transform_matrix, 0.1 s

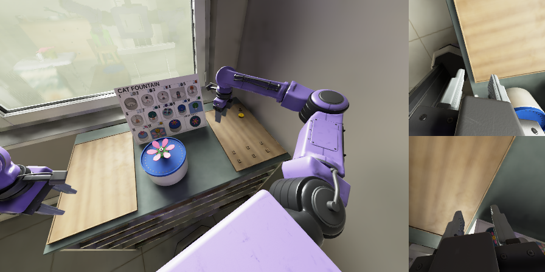R 517 -399 134, 0 1 -100, -40 92 1, 49. L 420 240 197, 0 0 -100, 83 -55 0, 44. Base. Head -32 50. Camera 115 -42 612, 54 -34 -77, -54 -84 0
right matrix: -0.918 -0.395 -0.003 0.517 -0.396 0.918 0.007 -0.399 0.000 0.008 -1.000 0.134; gripper: 0.049
left matrix: 0.554 0.833 0.002 0.420 0.833 -0.554 0.001 0.240 0.001 0.001 -1.000 0.197; gripper: 0.044
base: 0.000 0.000 0.000
head: -0.567 0.874

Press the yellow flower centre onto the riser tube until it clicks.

right matrix: -0.981 -0.196 0.000 0.532 -0.196 0.981 -0.004 -0.482 0.001 -0.004 -1.000 0.114
left matrix: 0.554 0.833 0.001 0.420 0.833 -0.554 0.001 0.240 0.002 0.001 -1.000 0.197
head: -0.566 0.874
